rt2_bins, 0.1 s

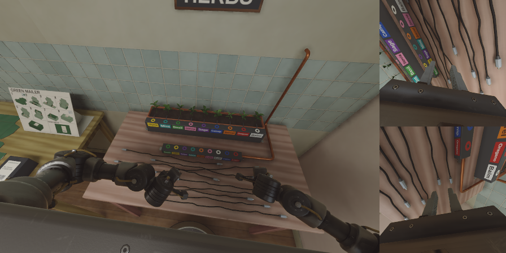R 411 -273 113, 49 -23 -84, 87 10 48, 26. L 375 118 110, 58 -6 -81, -64 58 -50, 37. Base. Camera 128 10 803, 62 8 -78, 12 -99 0

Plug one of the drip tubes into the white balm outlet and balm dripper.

0 115 110 120 119 144 122 194 119 131 122 138 137 134 169 128 128 128
